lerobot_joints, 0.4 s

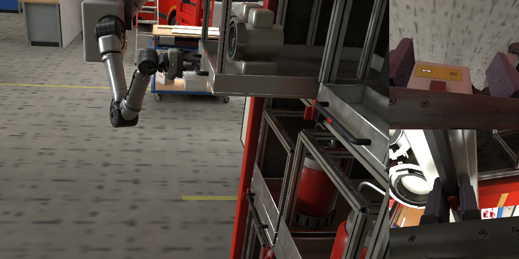R joints 13 32 58 118 69 -74 66, 399 -604 1569, 100 2 0, 0 0 -100, 16. L joints 132 15 -89 95 -49 98 -97, 380 -13 1727, 0 0 -100, 0 -100 0, 94. Torso joints 733. Camera 267 -1982 1932, 9 91 -41, 100 -7 7
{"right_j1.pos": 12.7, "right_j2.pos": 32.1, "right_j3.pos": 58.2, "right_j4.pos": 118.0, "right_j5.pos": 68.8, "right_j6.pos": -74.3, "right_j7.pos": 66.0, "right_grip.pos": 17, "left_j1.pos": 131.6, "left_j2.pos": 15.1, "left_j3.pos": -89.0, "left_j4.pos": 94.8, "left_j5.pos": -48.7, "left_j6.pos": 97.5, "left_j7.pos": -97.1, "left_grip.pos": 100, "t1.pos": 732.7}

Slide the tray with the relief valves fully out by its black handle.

{"right_j1.pos": 4.6, "right_j2.pos": 31.2, "right_j3.pos": 75.7, "right_j4.pos": 124.3, "right_j5.pos": 80.5, "right_j6.pos": -82.9, "right_j7.pos": 66.6, "right_grip.pos": 0, "left_j1.pos": 131.6, "left_j2.pos": 15.1, "left_j3.pos": -89.0, "left_j4.pos": 94.9, "left_j5.pos": -48.7, "left_j6.pos": 97.4, "left_j7.pos": -97.0, "left_grip.pos": 100, "t1.pos": 732.8}
